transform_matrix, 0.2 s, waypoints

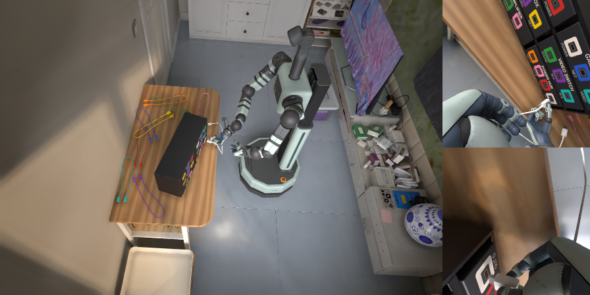R 545 163 46, 93 35 7, 4 9 -99, 2, tips 12 29 104, 14 49 105, 5 38 54, -8 36 48. L 416 305 219, 27 -95 -19, -43 -29 86, 24, tips 12 -21 104, 18 -58 106, 3 -57 105, -10 -58 102. Base. Camera 634 1270 1658, -8 -54 -83, -100 7 5
right matrix: 0.353 0.043 0.935 0.545 -0.933 0.095 0.348 0.163 -0.073 -0.995 0.074 0.046; gripper: 0.002; thumb: 0.012 0.029 0.104; index: 0.014 0.049 0.105; middle: 0.005 0.038 0.054; ring: -0.008 0.036 0.048
left matrix: 0.863 -0.429 0.268 0.416 0.150 -0.289 -0.945 0.305 0.483 0.856 -0.185 0.219; gripper: 0.024; thumb: 0.012 -0.021 0.104; index: 0.018 -0.058 0.106; middle: 0.003 -0.057 0.105; ring: -0.010 -0.058 0.102
base: 0.000 0.000 0.000

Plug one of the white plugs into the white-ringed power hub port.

right matrix: 0.351 0.015 0.936 0.544 -0.935 0.066 0.350 0.162 -0.057 -0.998 0.037 0.046; gripper: 0.000; thumb: 0.013 0.035 0.103; index: 0.014 0.043 0.103; middle: 0.006 0.038 0.054; ring: -0.008 0.036 0.047
left matrix: 0.862 -0.435 0.262 0.416 0.139 -0.293 -0.946 0.305 0.488 0.851 -0.192 0.218; thumb: 0.013 -0.021 0.105; index: 0.018 -0.058 0.105; middle: 0.004 -0.057 0.105
